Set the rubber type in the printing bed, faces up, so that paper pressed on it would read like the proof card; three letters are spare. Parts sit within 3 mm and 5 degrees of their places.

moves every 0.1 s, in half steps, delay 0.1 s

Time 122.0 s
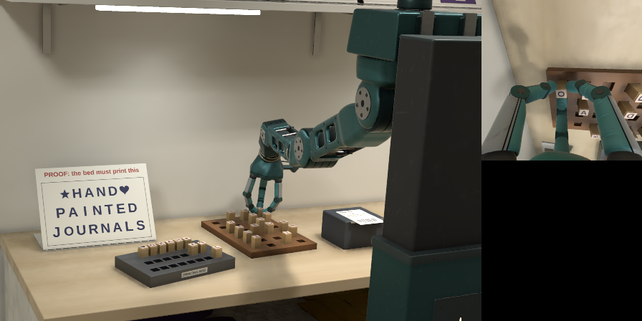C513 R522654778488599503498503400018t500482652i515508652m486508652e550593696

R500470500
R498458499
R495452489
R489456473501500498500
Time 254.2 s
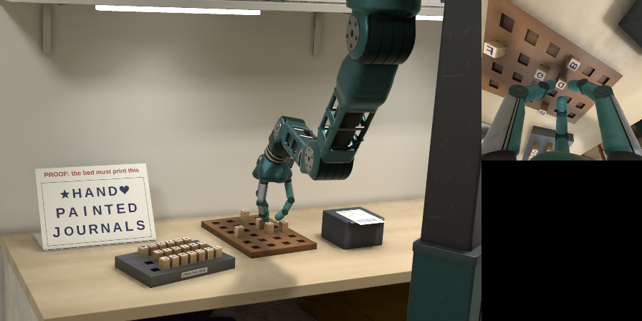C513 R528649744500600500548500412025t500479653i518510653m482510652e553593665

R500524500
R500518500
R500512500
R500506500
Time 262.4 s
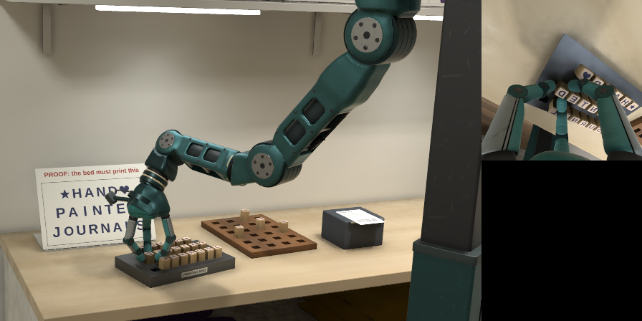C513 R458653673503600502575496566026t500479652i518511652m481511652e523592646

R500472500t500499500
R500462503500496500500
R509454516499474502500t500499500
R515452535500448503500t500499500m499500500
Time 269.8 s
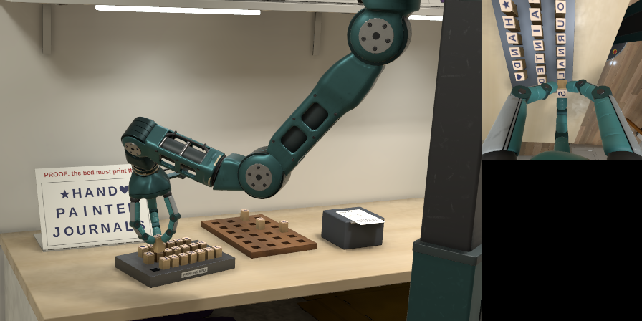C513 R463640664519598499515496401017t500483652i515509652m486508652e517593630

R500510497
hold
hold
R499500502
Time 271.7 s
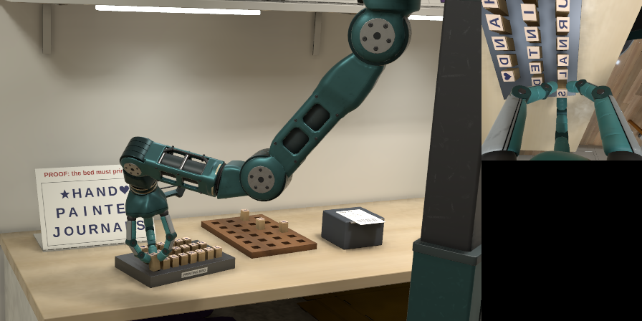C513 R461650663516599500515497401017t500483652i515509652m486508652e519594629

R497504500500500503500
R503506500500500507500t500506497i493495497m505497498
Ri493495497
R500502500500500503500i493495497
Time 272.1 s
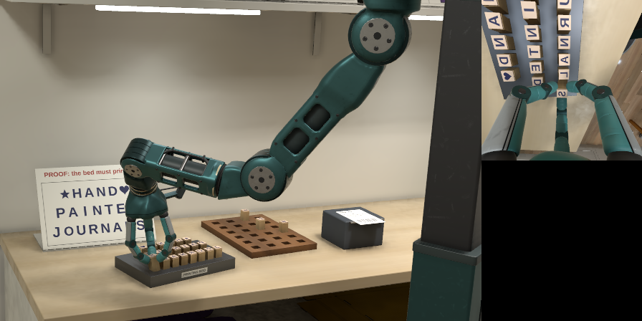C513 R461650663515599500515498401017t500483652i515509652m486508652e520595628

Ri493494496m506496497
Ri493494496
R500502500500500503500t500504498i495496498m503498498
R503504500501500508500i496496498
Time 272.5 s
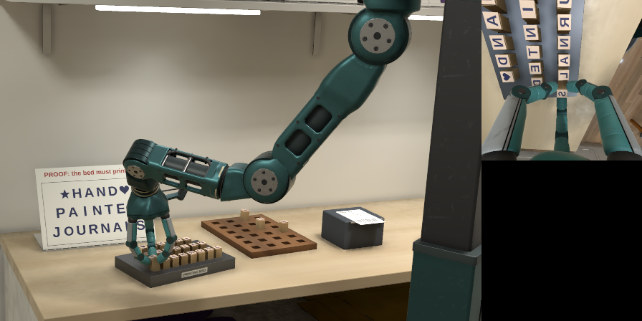C513 R461651663513599500515498401017t500483652i515509652m486508652e520595628

R508508499501500516500i495496498m504498498
R508512499502500518500t500505498i494495497m505497498
R507512500501500516500t500504498i495496498m504498498
R503508500500500510500t500501499i498499499m501499499
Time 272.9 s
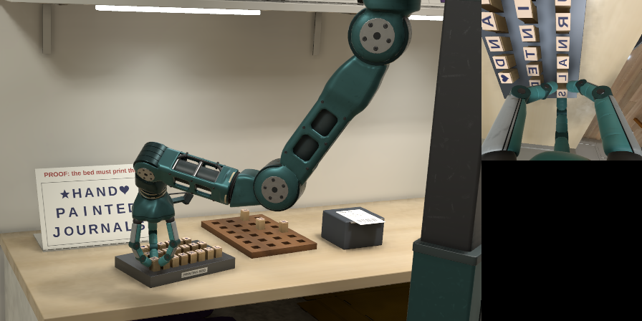C513 R462652663505600501515500401018t500483652i515509652m485508652e526599627

Rt500499500i501500500m499500500
R500504500t500499500i501501500m498501500
Rt500498500i502501500m498501500
Rt500498500i502501500m497502500
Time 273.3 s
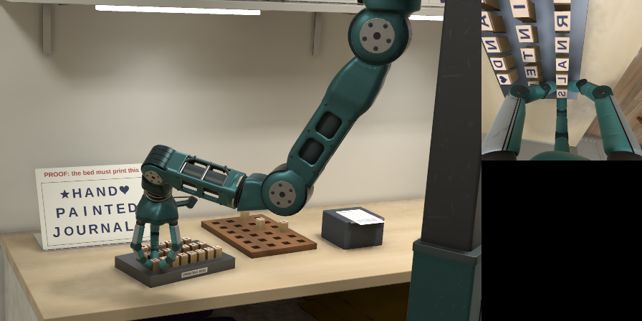C513 R463653663499600501515501401020t500482652i517510652m485509652e529600626

Rt500498500i502501500
Rt500498500
Rt500498500m498501500
hold
hold
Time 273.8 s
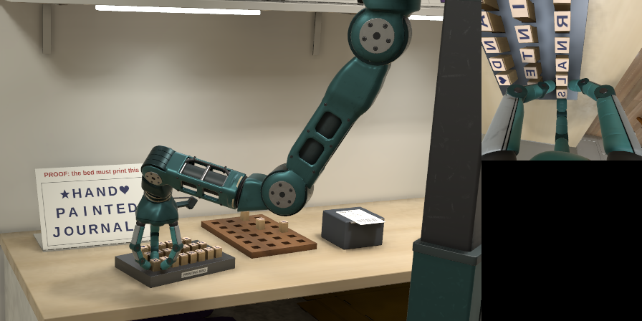C513 R463654663499600501515501401027t500478652i519511652m481511652e529600626

Ri501500500
hold
R500498500
R500492500
R500482500
R500468500
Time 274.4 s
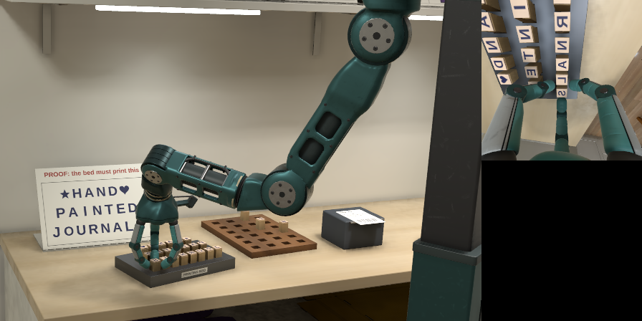C513 R463652663499600501515501401028t500478652i519511652m481511652e529600626

R500454497
R495426489500498500500
R492402477500494500500
R485392455500488500500
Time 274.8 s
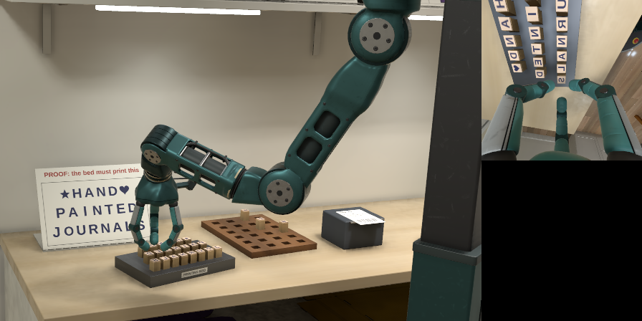C513 R462643662499600501516502401028t500478652i519511652m481511652e528600626

R478394434501482498500t500496500i503502500m497502500
R473410423501478498500t500490500i508505500m492505500
R473432423498480499500t500485501i512507501m487507501
R479456439498484499500t500488500i511506500m489507500
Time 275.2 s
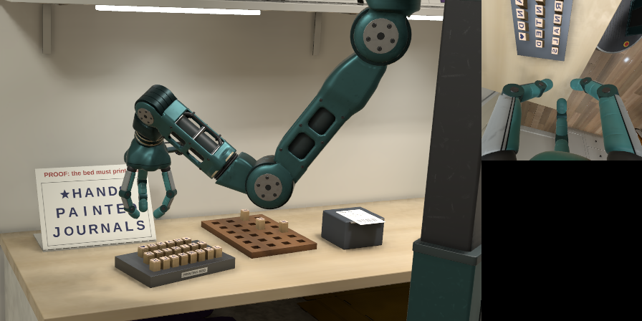C513 R457619648498600502529503404039t500472652i524514652m476514652e521596623

R487474462498490499500m492504500
R494488484498494499500t500497500
hold
R500500500500500500500
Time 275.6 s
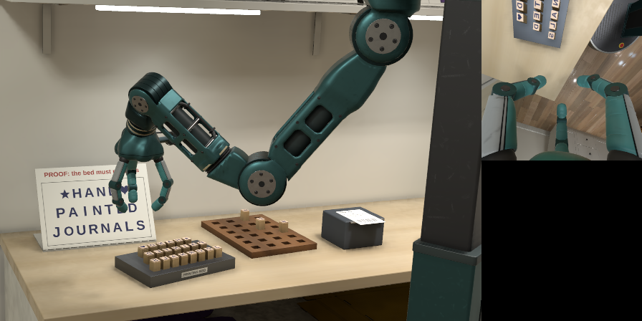C513 R455614641499600501536502407059t500462652i532519652m467519652e517594619

hold
hold
hold
hold
hold
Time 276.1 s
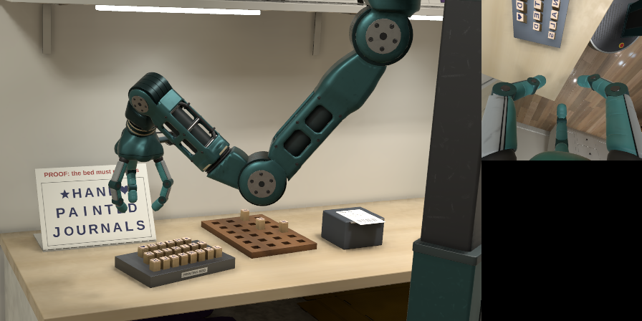C513 R455614640499600501535502407060t500462652i533519652m467519652e517594619

hold
hold
hold
hold
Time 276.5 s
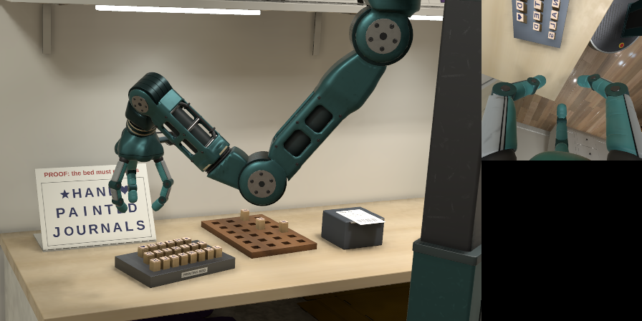C513 R455614641499600501535502407060t500462652i533519652m467519652e517594619

done
